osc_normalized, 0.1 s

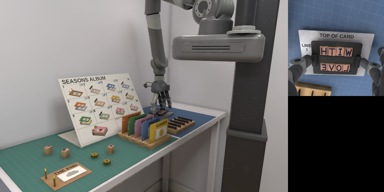R 382 -267 850, -2 -2 -100, -3 -100 2, 105, tips 0 -64 176, 30 99 175, 0 63 178, -30 99 175. Base. Camera -97 837 1176, 46 -87 -20, -88 -47 1

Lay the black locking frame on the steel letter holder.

[0.000, 0.000, -0.013, 0.000, 0.000, 0.000, -0.35, 0.000, -0.025, 0.000, 0.000, 0.000, 0.000, 0.000, 0.038, 0.000, 0.000, 0.000, 0.000, 0.000, 0.000, 0.000]
